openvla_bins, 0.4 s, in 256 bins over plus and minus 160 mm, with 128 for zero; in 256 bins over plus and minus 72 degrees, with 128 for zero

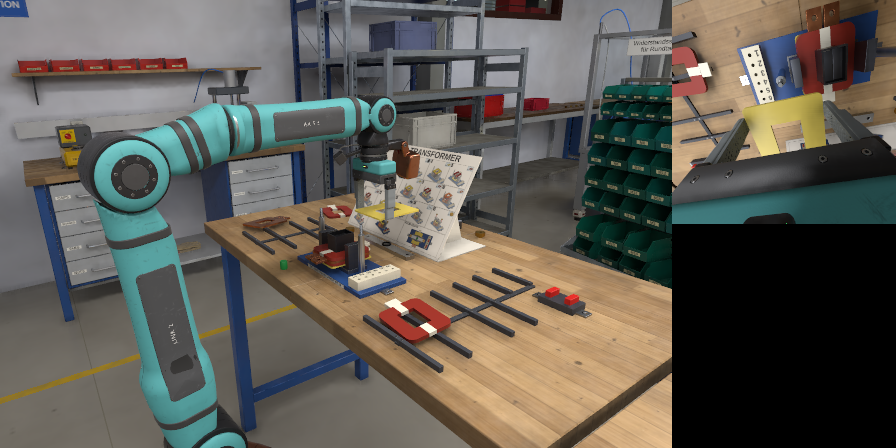R 92 -36 1131, 4 95 30, -55 -23 80, 104. Base. Camera 495, -3 -95 -31

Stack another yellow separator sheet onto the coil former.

64 138 153 128 128 128 216 128 128 128
